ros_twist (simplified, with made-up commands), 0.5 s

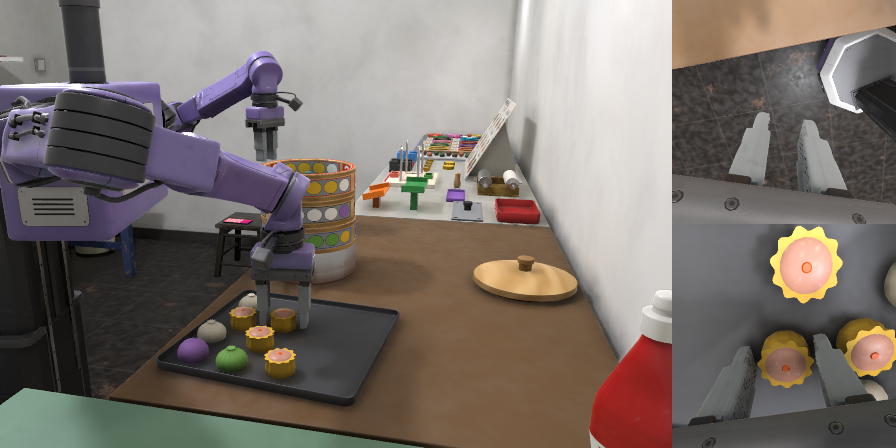R 408 -192 913, 0 0 -100, -100 7 0, 54. L 317 389 1092, 0 0 -100, -57 -82 0, 28. Base. Camera 485 -1025 1303, 1 96 -27, 100 -1 0

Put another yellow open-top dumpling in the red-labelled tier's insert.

right_twist: {linear: {x: 0.000, y: 0.000, z: -0.004}, angular: {x: 0.00, y: 0.00, z: 0.00}}
right_gripper: {position: 0.051}
left_twist: {linear: {x: 0.000, y: 0.000, z: 0.000}, angular: {x: 0.00, y: 0.00, z: 0.00}}
left_gripper: {position: 0.028}
cmd_vel: {linear: {x: 0.000, y: 0.000}, angular: {z: 0.000}}
